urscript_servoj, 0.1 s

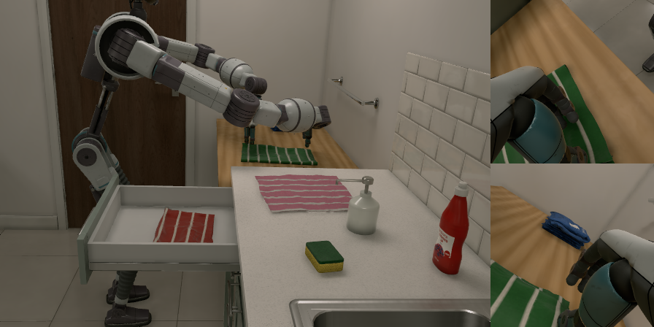R joints 82 23 -70 52 121 -51 -74, 886 -14 879, 9 36 -93, 24 90 37, 42, tips 21 27 154, 30 90 155, 6 89 155. L joints 95 36 -95 102 86 -67 -40, 611 58 879, 9 35 -93, 23 90 36, 42, tips 21 -27 154, 30 -89 155, 6 -89 155. Torso joints 508. Base. Camera 31 -2035 1503, 25 91 -33, 97 -25 5
servoj([1.4279, 0.4024, -1.2152, 0.9102, 2.1187, -0.8888, -1.2838]) # right
rq_move(166) # right
set_thumb([0.021, 0.027, 0.154]) # right
set_index([0.030, 0.090, 0.155]) # right
set_middle([0.006, 0.089, 0.155]) # right
servoj([1.6614, 0.6331, -1.6613, 1.7818, 1.5074, -1.1719, -0.6919]) # left
rq_move(165) # left
set_thumb([0.021, -0.027, 0.154]) # left
set_index([0.030, -0.089, 0.155]) # left
set_middle([0.006, -0.089, 0.155]) # left
set_torso([0.508])
set_base([0.000, 0.000, 0.0000])

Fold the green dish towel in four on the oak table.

rq_move(160) # right
set_thumb([0.021, 0.026, 0.154]) # right
set_middle([0.006, 0.090, 0.155]) # right
rq_move(157) # left
set_thumb([0.021, -0.024, 0.154]) # left
set_index([0.030, -0.090, 0.156]) # left
set_middle([0.006, -0.091, 0.154]) # left
